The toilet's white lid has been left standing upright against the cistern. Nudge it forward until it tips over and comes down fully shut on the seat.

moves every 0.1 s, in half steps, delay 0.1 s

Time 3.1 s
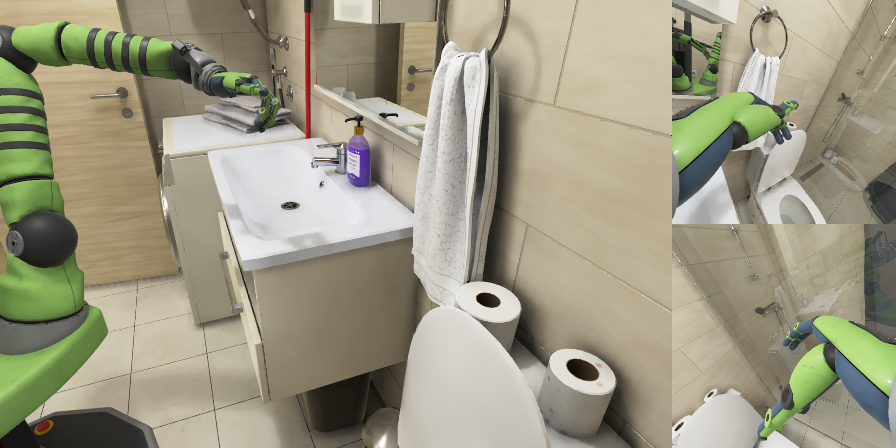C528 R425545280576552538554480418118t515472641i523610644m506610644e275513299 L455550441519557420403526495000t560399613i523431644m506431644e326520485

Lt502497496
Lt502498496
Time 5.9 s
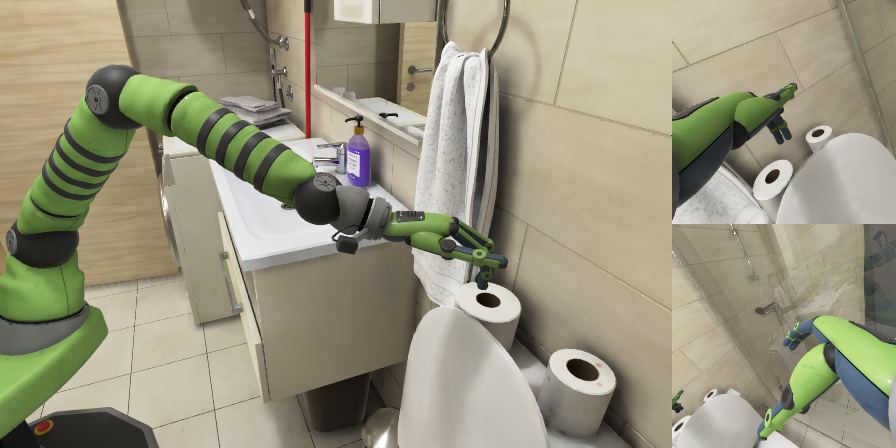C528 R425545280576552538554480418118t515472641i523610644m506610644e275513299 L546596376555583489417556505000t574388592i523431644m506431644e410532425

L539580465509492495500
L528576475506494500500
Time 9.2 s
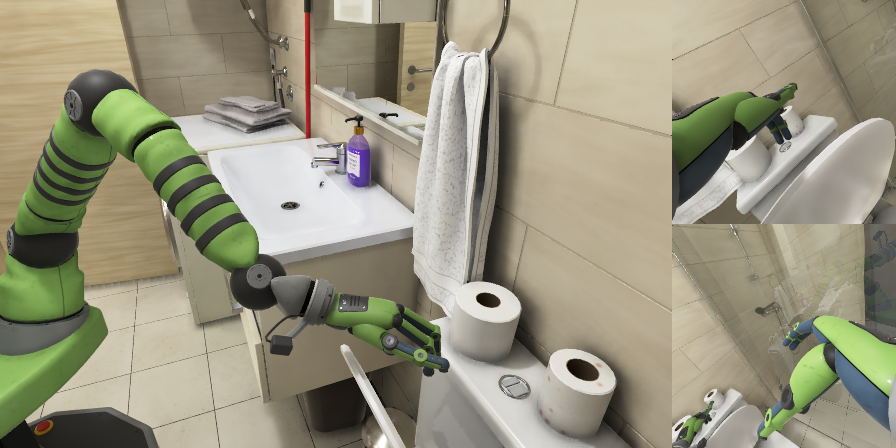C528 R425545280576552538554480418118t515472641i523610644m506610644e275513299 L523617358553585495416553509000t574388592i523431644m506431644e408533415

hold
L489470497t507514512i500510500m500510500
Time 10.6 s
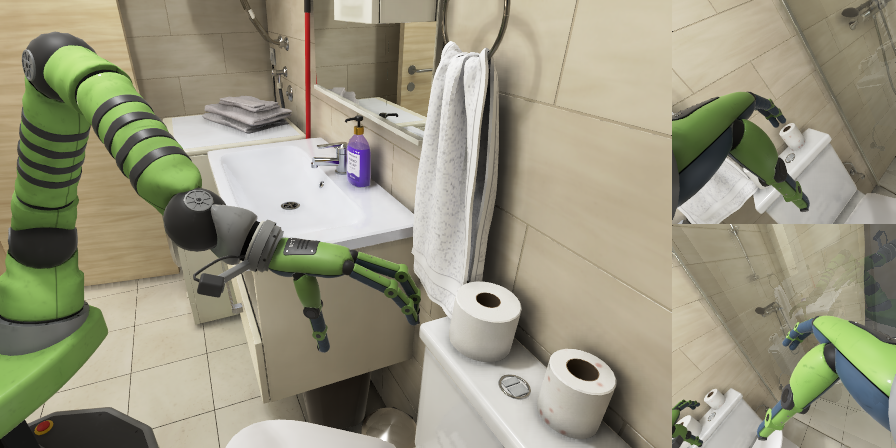C528 R425545280576552538554480418118t515472641i523610644m506610644e275513299 L506592353551586493415551512118t515525642i523391644m507391644e392520422

hold
hold
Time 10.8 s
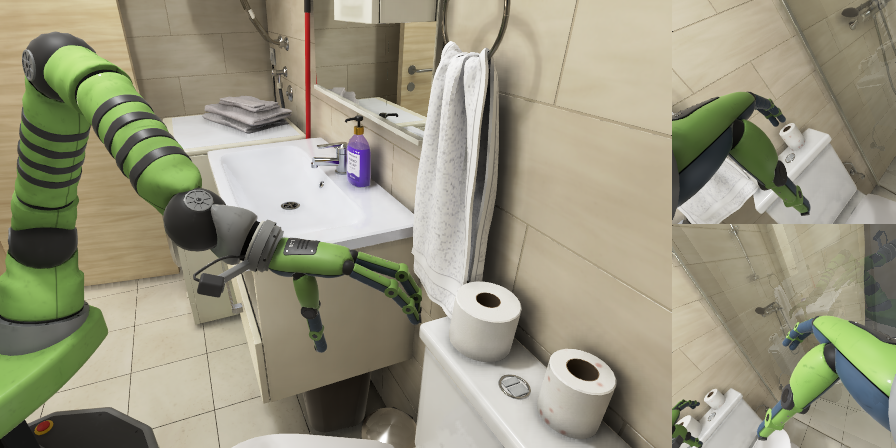C528 R425545280576552538554480418118t515472641i523610644m506610644e275513299 L506592353551586493415551512118t515527641i523390644m507390644e392520422

hold
hold
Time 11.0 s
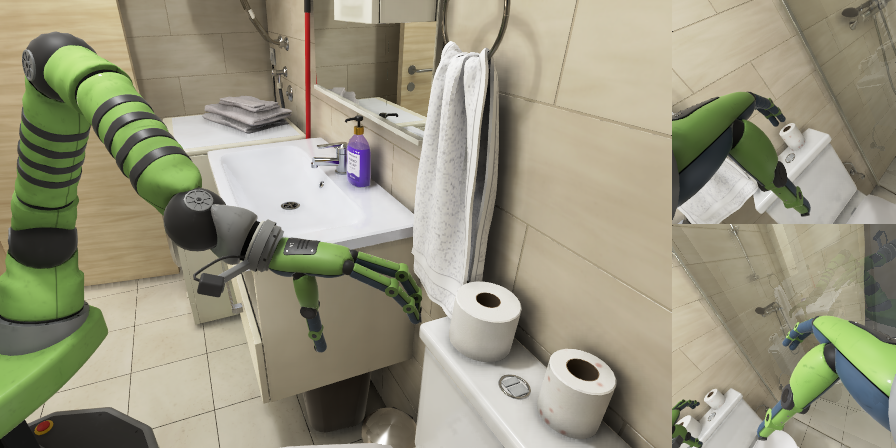C528 R425545280576552538554480418118t515472641i523610644m506610644e275513299 L506592353551586493415551512118t515528641i523390643m507390644e392520422

hold
hold
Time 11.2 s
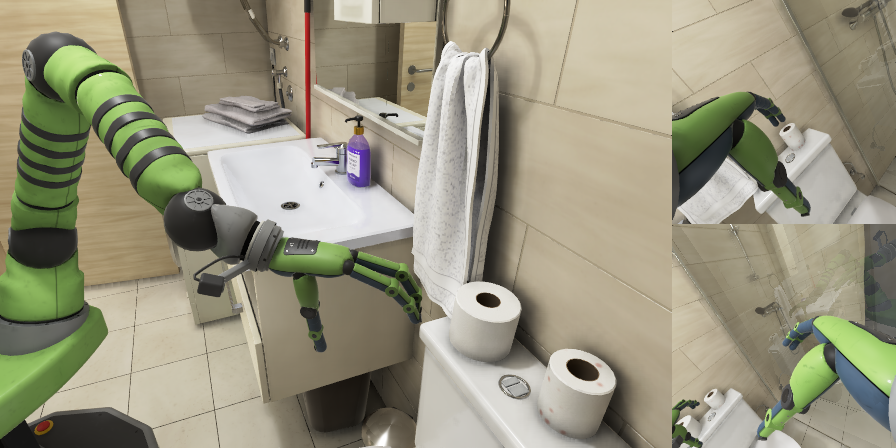C528 R425545280576552538554480418118t515472641i523610644m506610644e275513299 L506592353551586493415551512118t515528641i523390643m507390644e392520422

hold
hold
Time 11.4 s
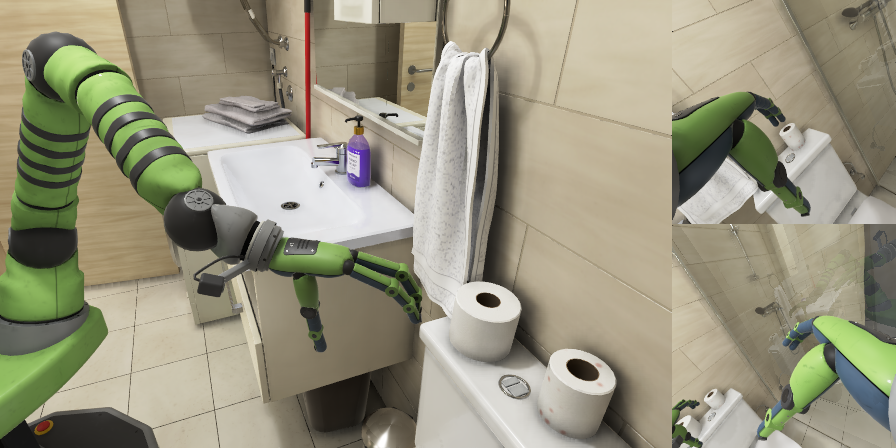C528 R425545280576552538554480418118t515472641i523610644m506610644e275513299 L506592353551586493415551512118t515528641i523390643m507390644e392520422

hold
hold
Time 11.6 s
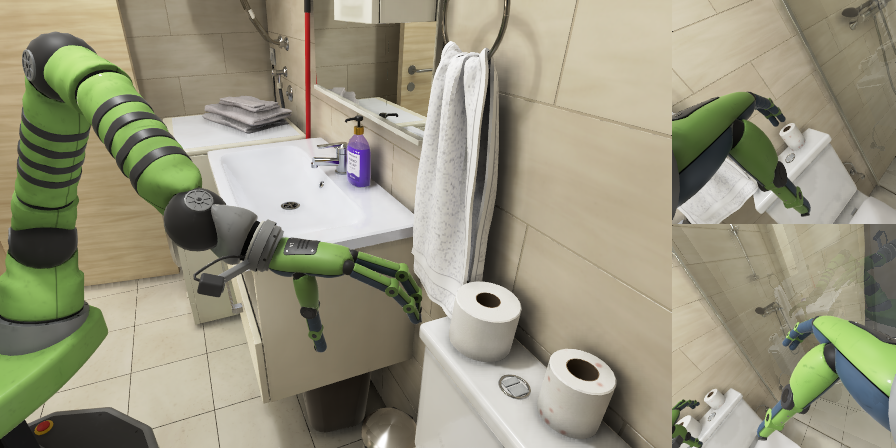C528 R425545280576552538554480418118t515472641i523610644m506610644e275513299 L506592353551586493415551512118t515528641i523390643m507390644e392520422

hold
hold
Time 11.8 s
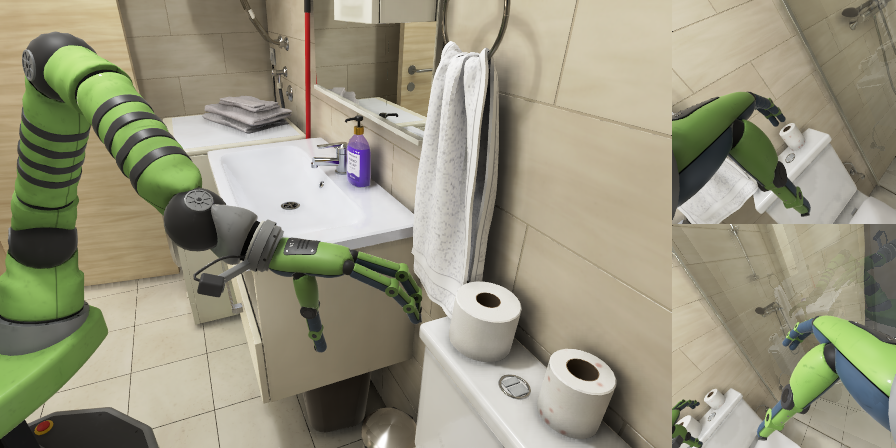C528 R425545280576552538554480418118t515472641i523610644m506610644e275513299 L506592353551586493415551512118t515528641i523390643m507390644e392520422

hold
hold
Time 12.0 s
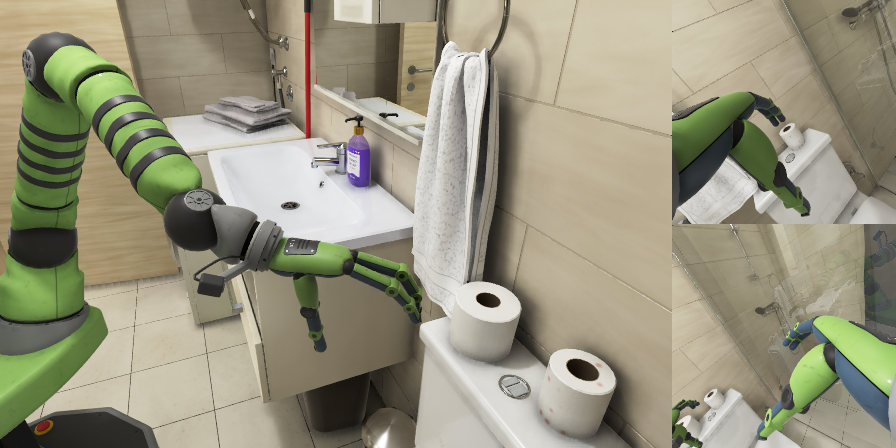C528 R425545280576552538554480418118t515472641i523610644m506610644e275513299 L506592353551586493415551512118t515528641i523390643m507390644e392520422

hold
hold
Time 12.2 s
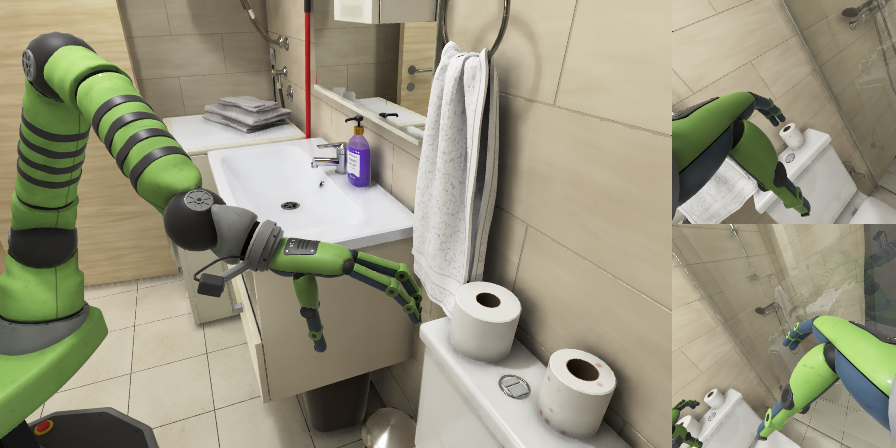C528 R425545280576552538554480418118t515472641i523610644m506610644e275513299 L506592353551586493415551512118t515528641i523390643m507390644e392520422

hold
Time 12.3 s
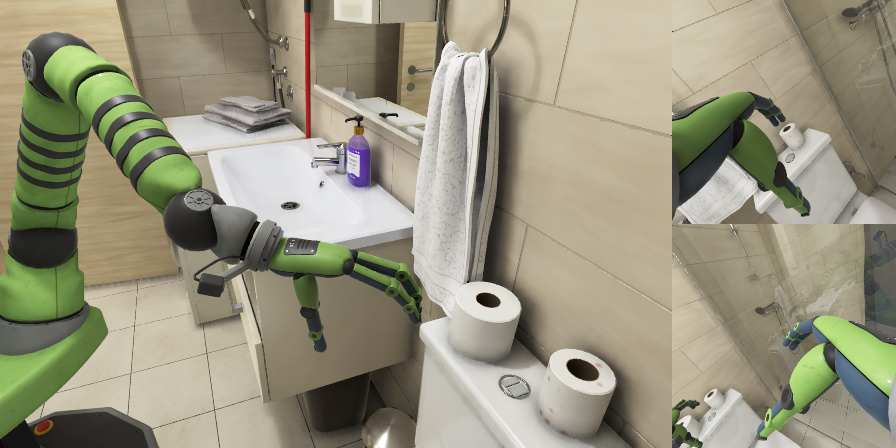C528 R425545280576552538554480418118t515472641i523610644m506610644e275513299 L506592353551586493415551512118t515528641i523390643m507390644e392520422

hold
hold
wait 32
done
